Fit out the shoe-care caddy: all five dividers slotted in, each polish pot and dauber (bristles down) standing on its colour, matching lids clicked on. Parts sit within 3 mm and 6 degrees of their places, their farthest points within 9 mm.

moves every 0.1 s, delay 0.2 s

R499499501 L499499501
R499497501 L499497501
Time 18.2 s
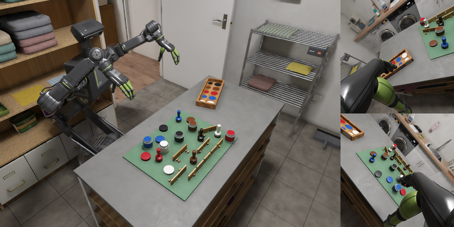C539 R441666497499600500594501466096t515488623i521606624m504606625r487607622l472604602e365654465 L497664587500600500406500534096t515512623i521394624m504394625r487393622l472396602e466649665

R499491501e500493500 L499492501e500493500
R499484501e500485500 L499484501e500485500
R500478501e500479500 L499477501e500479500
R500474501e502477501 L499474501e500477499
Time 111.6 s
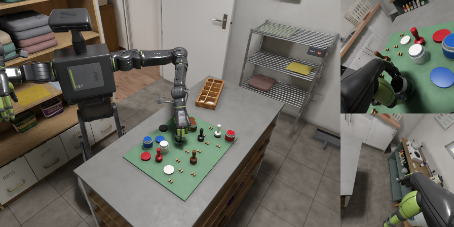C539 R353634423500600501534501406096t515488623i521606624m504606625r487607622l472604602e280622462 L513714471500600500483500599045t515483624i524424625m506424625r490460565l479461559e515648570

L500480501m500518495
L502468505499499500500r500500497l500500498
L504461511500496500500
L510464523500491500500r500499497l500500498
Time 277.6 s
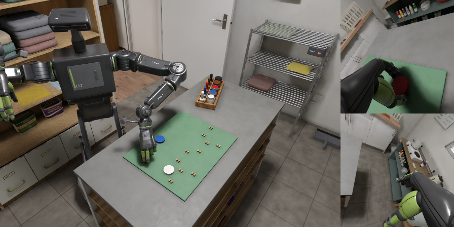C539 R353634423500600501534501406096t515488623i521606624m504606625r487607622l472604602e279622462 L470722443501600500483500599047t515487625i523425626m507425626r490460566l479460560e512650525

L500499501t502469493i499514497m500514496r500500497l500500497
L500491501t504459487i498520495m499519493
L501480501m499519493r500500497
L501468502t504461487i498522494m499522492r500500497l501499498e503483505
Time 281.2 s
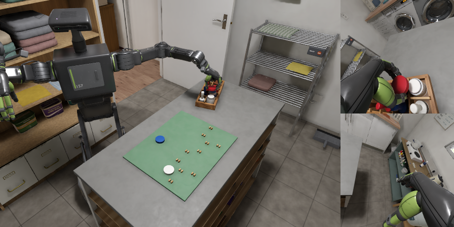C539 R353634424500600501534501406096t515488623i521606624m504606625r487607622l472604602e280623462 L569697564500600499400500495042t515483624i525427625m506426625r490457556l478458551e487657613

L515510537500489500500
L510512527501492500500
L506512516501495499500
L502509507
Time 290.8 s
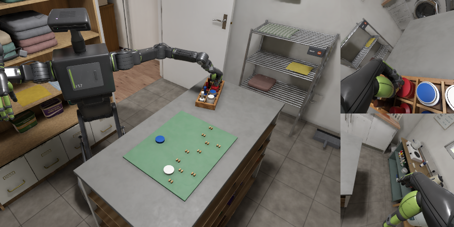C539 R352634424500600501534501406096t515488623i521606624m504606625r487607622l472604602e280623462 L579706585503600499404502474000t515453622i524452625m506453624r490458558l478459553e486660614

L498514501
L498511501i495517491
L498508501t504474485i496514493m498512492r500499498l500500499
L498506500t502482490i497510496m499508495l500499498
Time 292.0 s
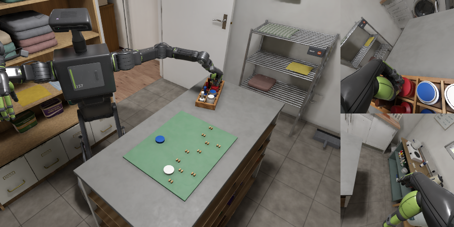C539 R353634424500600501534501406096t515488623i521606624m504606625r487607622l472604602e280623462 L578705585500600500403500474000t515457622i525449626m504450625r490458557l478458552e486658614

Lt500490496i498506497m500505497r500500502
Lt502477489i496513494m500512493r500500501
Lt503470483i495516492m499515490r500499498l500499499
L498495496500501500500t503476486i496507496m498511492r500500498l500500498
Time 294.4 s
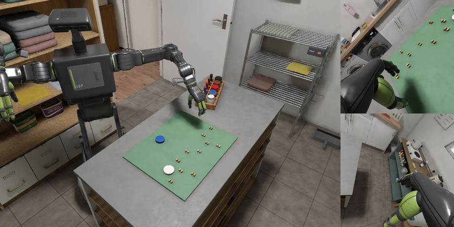C539 R353634424500600501534501406096t515488623i521606624m504606625r487607622l472604602e280623462 L534698504501600501438500579067t515494625i523413626m506412626r490460566l479461559e501653598

L458500468499519501500
L457501470500519500500
L456503472500518500500
L455507473499518500500
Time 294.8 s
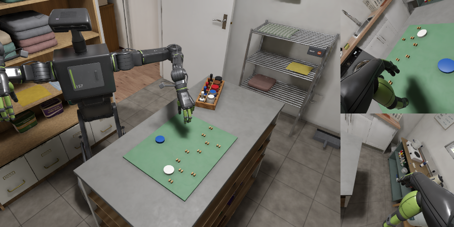C539 R353634424500600501534501406096t515488623i521606624m504606625r487607622l472604602e280623462 L516699489500600500463500593067t515494625i523413626m506412626r490460566l479461559e507651590

L455511475499518500500
L458517479500517500500
L465523483500514501500
L474526488500510501500
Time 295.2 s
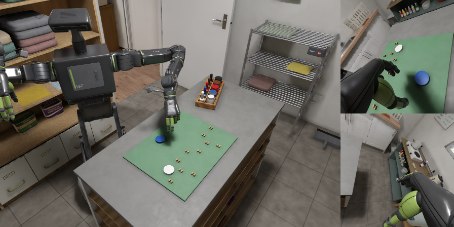C539 R353634424500600501534501406096t515488623i521606624m504606625r487607622l472604602e280623462 L497703478501600500490500599067t515494625i523413626m506412626r490460566l479461559e512647578

L485524494499506500500
L493519499499503500500
L498512501
L499505501
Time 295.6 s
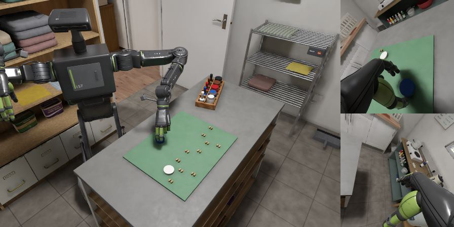C539 R353634423500600501534501406096t515488623i521606624m504606625r487607622l472604602e280623462 L487714473501600500503500600067t515494625i523413626m506412626r490460566l479461559e515647567

L500501500
hold
hold
hold
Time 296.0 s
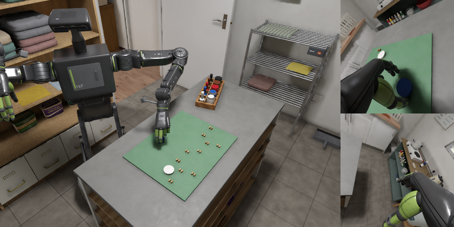C539 R353634423500600501534501406096t515488623i521606624m504606625r487607622l472604602e280623462 L487716473500600500504500600067t515494625i523413626m506412626r490460566l479461559e515647566

hold
hold
L500499502
L500499503
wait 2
L499507501m500502500
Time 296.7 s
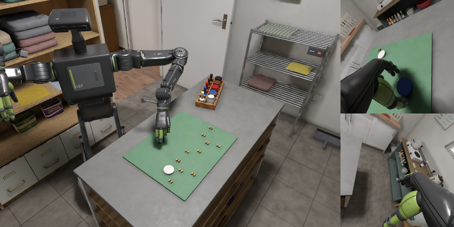C539 R353634423500600501534501406096t515488623i521606624m504606625r487607622l472604602e280623462 L487716473500600500504500600067t515494625i523413626m506412626r490460566l479461559e515647566

L498514501t500497500i500503500m500505500
L499514501
L500510500i500503500m500505500
L499505500t500497500i500503500m500505500
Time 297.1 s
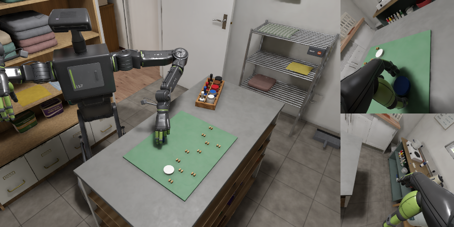C539 R353634423500600501534501406096t515488623i521606624m504606625r487607622l472604602e280623462 L487721473500600500504500600063t515493625i523414626m506415626r490460566l479461559e516648565

Lt500497500i500504500m500505500
L499500502t500497500i500504500m501505500
Lt500497500i500504500m501505500
Lt500497500i500505500m500506500
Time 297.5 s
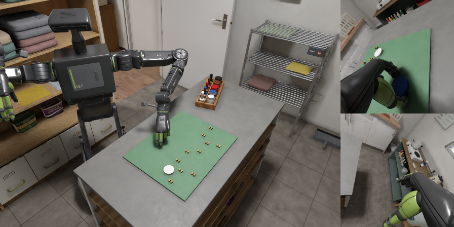C539 R353634423500600501534501406096t515488623i521606624m504606625r487607622l472604602e280623462 L487722473500600499504501600056t515490625i523418626m506419626r490460566l479461559e516648564

Lt500496500i500505500
Lt500496500i500506500m500506500
Lt500496500i500506500m500506500
L500499502t500501500i500501500
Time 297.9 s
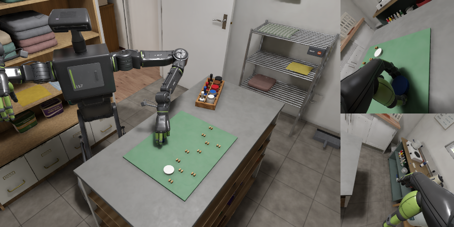C539 R353634423500600501534501406096t515488623i521606624m504606625r487607622l472604602e280623462 L487722473500600499504501600049t515487625i523424626m506423626r490460566l479461559e516648564

L500492502m500506499
L500481501t501491499i500506499r500500499
L501468501t502473495i499513497m500509496r500500497l500500498
L503460504500499500500t503460489i498519495m499515494
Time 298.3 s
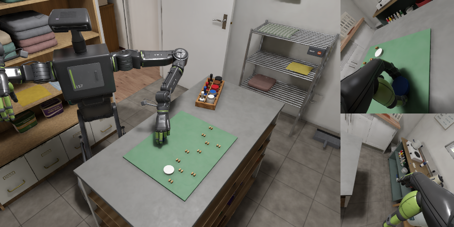C539 R353634423500600501534501406096t515488623i521606624m504606625r487607622l472604602e280623462 L487720473500600500504500600048t515489625i523426626m506427626r490460566l479461559e516648565

L510457510500498500500t503458487i498520494m499518493r500500497l501500497
L519459517500496500500t504459487i498522494m499520493r500500497
L528469525500495500500m500520493r500500497l501499498
Re500500500 L534480530500494500500r500500497l500500498e485511537
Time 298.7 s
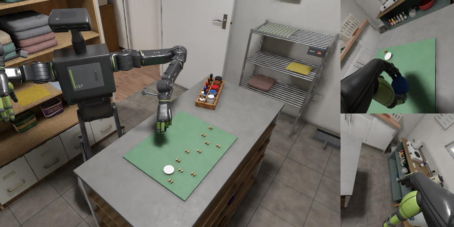C539 R353634423500600501534501406096t515488623i521606624m504606625r487607622l472604602e280623462 L491704476500600500501500600042t515484624i524428625m505427625r490460563l479461557e514646572

L537489533500493500500r500500497l500500498e483515537
L538495535500493500500e481515535
L537499536501493500500r500499497l500499498
L537499536501493500500
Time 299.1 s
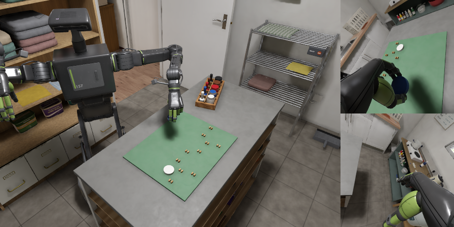C539 R353634424500600501534501406096t515488623i521606624m504606625r487607622l472604602e280623462 L506696489500600499492501600042t515484624i525428625m506427625r490460560l479460554e508650588

L536500537500493500500
L535499537500493499500r499499499l500499498e481509523
L534499538501493499500e483510518
L534499538501493500500e485508515
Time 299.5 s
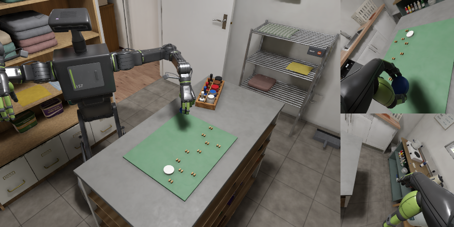C539 R353634424500600501534501406096t515488623i521606624m504606625r487607622l472604602e280623462 L522696505500600499481501598042t515484624i525428625m506427625r490459557l479459552e500655600

L533499538500493500500r500499499e486506513
L533499539500493500500e487505512
L532499540500493500500e489503510
L531498541501493500500e491505507
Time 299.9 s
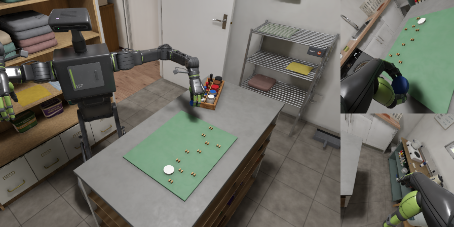C539 R353634424500600501534501406096t515488623i521606624m504606625r487607622l472604602e279622462 L537696522500600499471501596042t515484624i525428625m506427625r490458556l478459551e493658608

L530498540501493499500e493504505
L530499541500493499500
L529500542500493500500
L528499542500493500500
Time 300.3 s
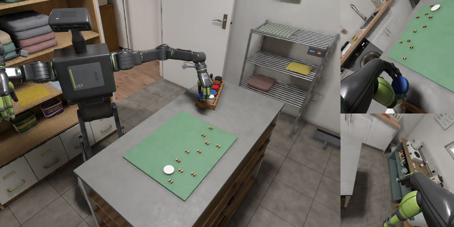C539 R353634424500600501534501406096t515488623i521606624m504606625r487607622l472604602e280622462 L552696539501600499461501592042t515484624i525428625m506427625r490458556l478459551e489660611

L527499542501493500500
L527501542501493499500
L524505538501494499500
L519510532500495500500
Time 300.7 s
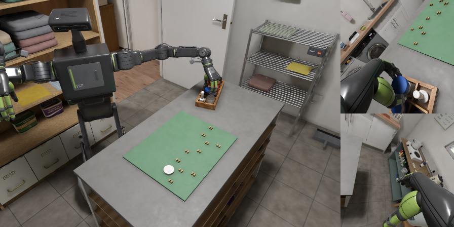C539 R353634424500600501534501406096t515488623i521606624m504606625r487607622l472604602e279623462 L564696558500600499451501587042t515484624i525428625m506427625r490458556l478459551e488660612

L511514520500496500500
L505516509e500508498
L501512503
L499506500
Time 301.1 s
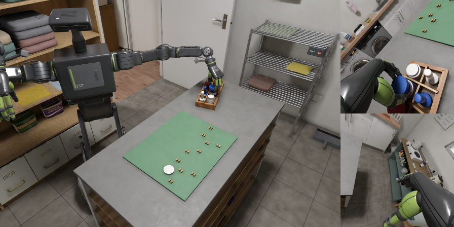C539 R353634424500600501534501406096t515488623i521606624m504606625r487607622l472604602e279623462 L572701570500600499446501584042t515484624i525428625m506427625r490458556l478459551e489660611

L499502499
hold
hold
hold
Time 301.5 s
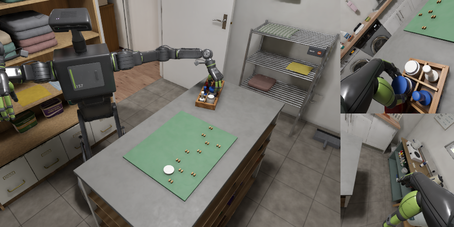C539 R353634424500600501534501406096t515488623i521606624m504606625r487607622l472604602e279623462 L572705571500600500446501584042t515484624i525428625m506427625r490458556l478459551e489662610

hold
L499498499i496522493m500519493r500499499
L498498498
L498498497
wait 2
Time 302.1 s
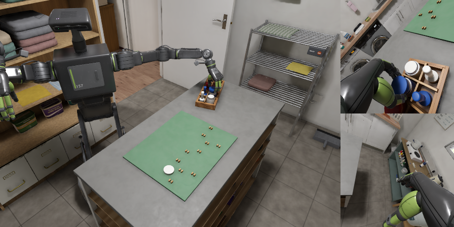C539 R353634424500600501534501406096t515488623i521606624m504606625r487607622l472604602e280623462 L572704570500600500446501584042t515484624i524428625m507427625r490457556l478459551e489662610

hold
L500501499501500499500
L501503499
L500505499
L500505499
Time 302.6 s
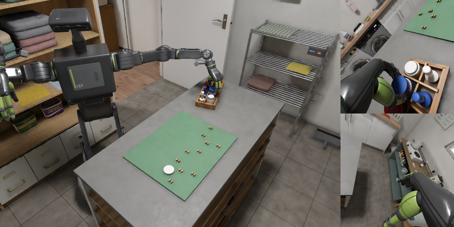C539 R353634424500600501534501406096t515488623i521606624m504606625r487607622l472604602e280623462 L572705570501600500446500584042t515484624i524428625m507427625r490457556l478459551e489662610

L500504499
L500502498
L500502499
L500501499
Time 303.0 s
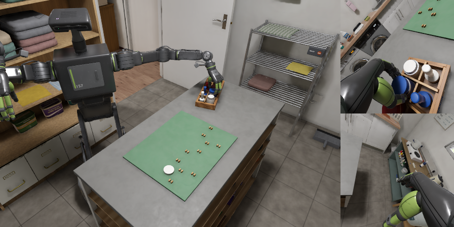C539 R353634424500600501534501406096t515488623i521606624m504606625r487607622l472604602e280623462 L573707570501600500446500584042t515484624i524428625m507427625r490457556l478459551e489663610

L499500499
hold
L499499500
hold
Lt503468492i498517496m499514496
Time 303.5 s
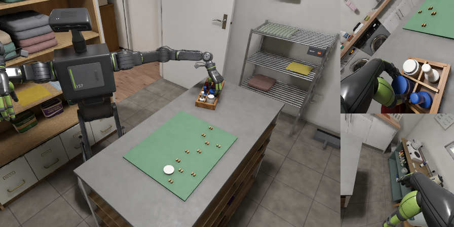C539 R353634424500600501534501406096t515488623i521606624m504606625r487607622l472604602e280623462 L573708570501600500445500584042t515484624i524428625m507427625r490457556l478459551e489663610

Lt501489499i499506499m500505499
Lt500501500i500499500m500499500
Lt500503500i500497500m500497500
Lt500504500i500495500m500495500
Lt500507500i500489500m500490500r500500503l500500503
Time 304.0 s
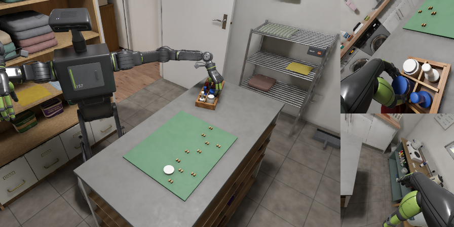C539 R353634424500600501534501406096t515488623i521606624m504606625r487607622l472604602e280623462 L573708570501600500445500584044t515486625i524427626m507426626r490457556l478459551e489663610

Lt500504500m500492500r500501503l500501503
Lt500501500i500495500m500496500r500502507l501502506
Lt500498500r500501503l500501503
Lr500500502
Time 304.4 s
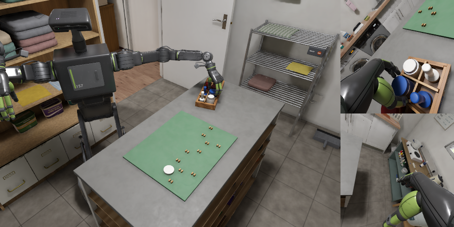C539 R353634424500600501534501406096t515488623i521606624m504606625r487607622l472604602e280623462 L573708570501600500445500584060t515492625i524417626m507417626r490458558l478459553e489663610

Lr500500502l500500502
L499497499
L499495499
L498487501r500500502l500500502
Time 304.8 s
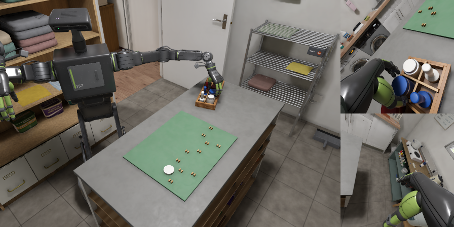C539 R353634424500600501534501406096t515488623i521606624m504606625r487607622l472604602e280623462 L573708570501600500445500584058t515490625i524417626m507417626r490459562l478460557e489663610

L497480502499500500500r500500502
L497484501l501500501
Lr500501501l501500501
Lr500501501
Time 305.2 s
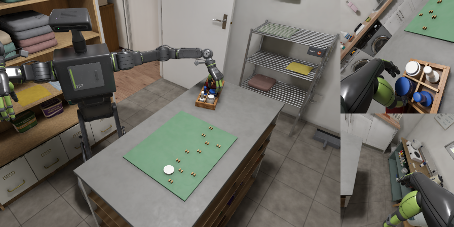C539 R353634424500600501534501406096t515488623i521606624m504606625r487607622l472604602e280623462 L572703570501600499445501584058t515490625i524417626m507417626r490459565l478460559e489662610

hold
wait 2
Lt500496500i500505500m500505500
hold
L500499500t500496500m500505500
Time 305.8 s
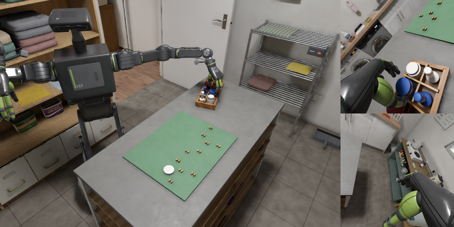C539 R353634424500600501534501406096t515488623i521606624m504606625r487607622l472604602e280623462 L572702570501600499445501584058t515490625i524417626m507417626r490460566l479461560e489662610

Lt500496500i500506500m500506500
Lt500496500i500506500m500506500
Lt500496500i500506500m500506500
Lt500496500i500506500m500506500
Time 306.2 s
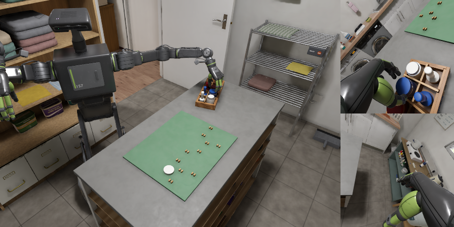C539 R353634424500600501534501406096t515488623i521606624m504606625r487607622l472604602e280623462 L572703570501600499445501584046t515485625i524424626m507424626r490460566l479461560e489662610

Lt500495500i500506500m500506500
Lt500495500i500506500m500506500
Lt500495500i500507500m500506500
Lt500494500i500507500m500506500
